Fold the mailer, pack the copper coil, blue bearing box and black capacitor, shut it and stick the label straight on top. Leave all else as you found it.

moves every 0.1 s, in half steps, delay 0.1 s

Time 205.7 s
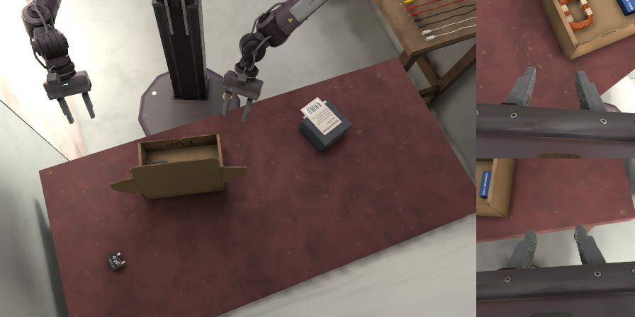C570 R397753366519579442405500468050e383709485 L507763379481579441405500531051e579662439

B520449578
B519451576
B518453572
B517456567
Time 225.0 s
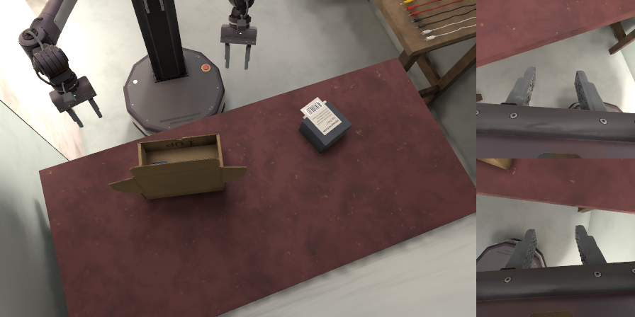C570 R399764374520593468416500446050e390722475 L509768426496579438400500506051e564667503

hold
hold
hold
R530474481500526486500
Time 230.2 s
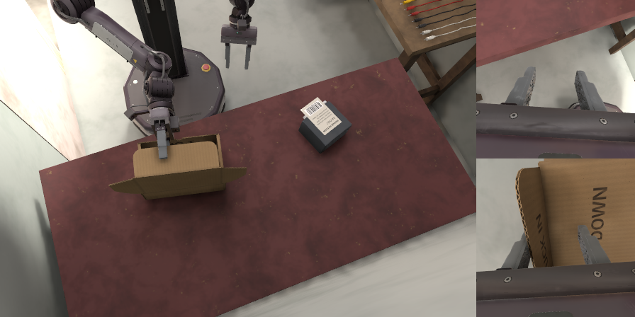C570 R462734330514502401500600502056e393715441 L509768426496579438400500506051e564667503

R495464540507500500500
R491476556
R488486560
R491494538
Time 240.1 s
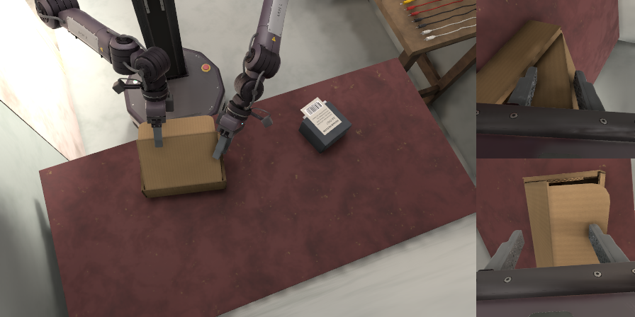C570 R454746354495590458485541590084e387711433 L496761346464567435467425442047e538692462

R499536487522504503500
R499534487525502502500
R500532486527500504500
R500532486529500503500
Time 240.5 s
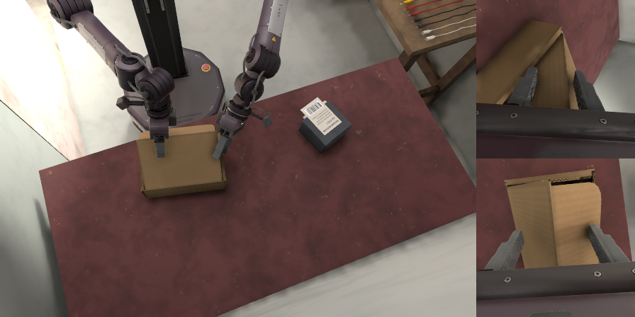C570 R455753351491596475487524596085e398708431 L496761346464567435467425442047e538692462

R500532486527500504500 L501498503502500501514
R500528490512500501500 L517490504
R498526496494500498500 L536482508500500500517
R497524501485500497500 L539476517e527480511
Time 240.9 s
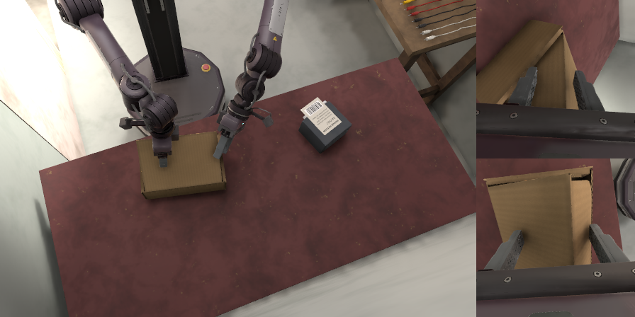C570 R455759348489599493487506599085e407700424 L498760346464567435468426441047e539692462

R495522504484500499497 L535474524
R495522504484502499508 L534476525
R495522504487502498510 L531478529
R495524504489500498506 L530476530
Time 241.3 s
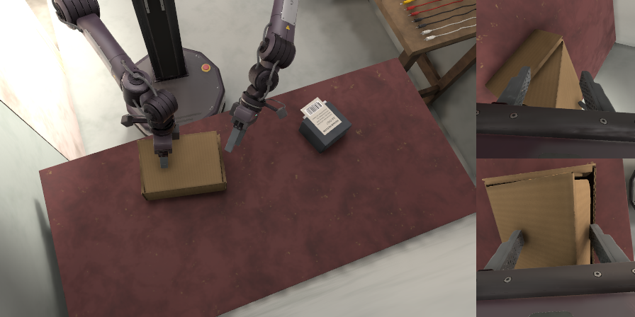C570 R456763348490598481487517598085e402704427 L506755351464567435468426441064e546688467

R494528508494500498517 L528476526
R495520511504500501500 L516486516
R494518520515500503508 L504498505
R492520526521500505500
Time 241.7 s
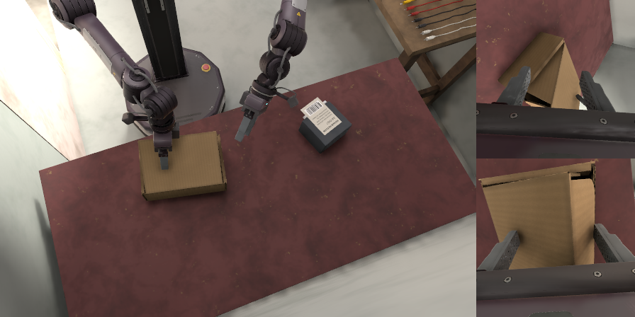C570 R456765349492597477487522597096e400706429 L513750356464567435468426441064e551685473

R493518522524500504500
R492518519522500503500
R493524517519500504500e524472475
R494528515513500502500
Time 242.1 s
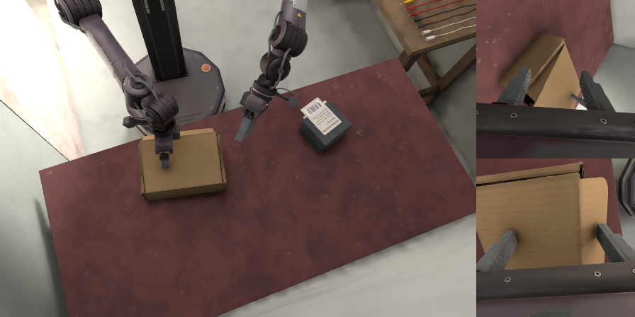C570 R455768352489599491487508599104e404704428 L513750356464567435468426441064e551685473

R494522508
R494518508
R494514508503498502500
R496494507496498502500
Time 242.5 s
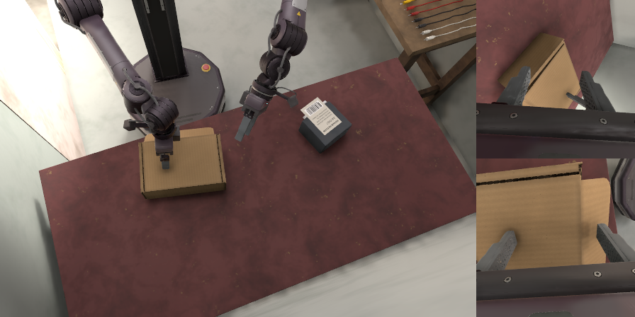C570 R455770353489599494487504599104e406702426 L512750356464567435468426441064e551685473

R496472507488500499500
R495452504484500499500
R495450504482500498500
R495470504489500498500
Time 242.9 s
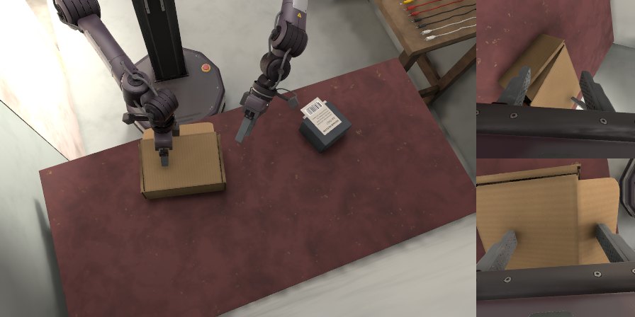C570 R455765353489598486487513598104e401707430 L513750356463567435468426441064e551686473

hold
R498500499
hold
hold
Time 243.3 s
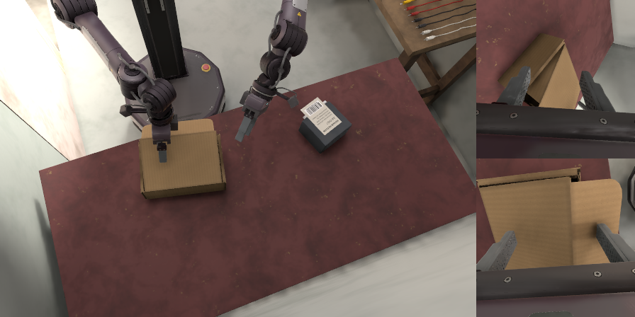C570 R455761354490598481487517598104e399708431 L513750356464567435468426441064e551686473

hold
R495502504
R495502504 L496500502
L496500502
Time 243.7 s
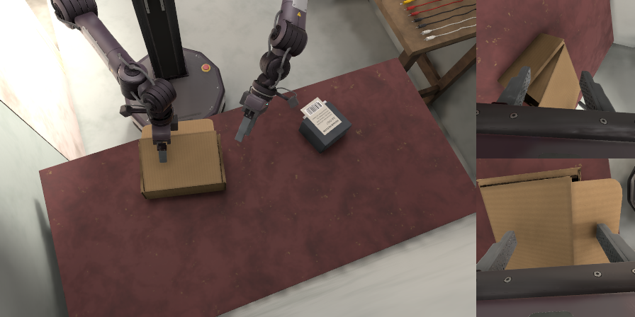C570 R455761354490598482487517598104e399708431 L513750356464567435468426441064e551685473

hold
hold
R493502522491500499500 L487518505500500500460
R491504542482500498500 L474538509500500500460
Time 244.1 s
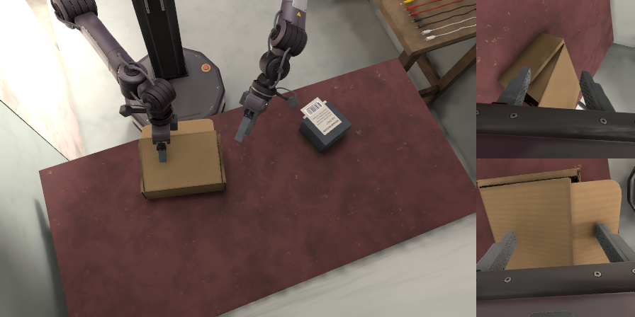C570 R454761354490598481487518598104e399708431 L512750356464567435468426441064e551686473

R490504551481500496500 L467544514498500499460
R490504547481500496500 L468542512498500499500e486514493
R494516530479500498500 L467546509
R496528509478500497500 L465544505500500500460
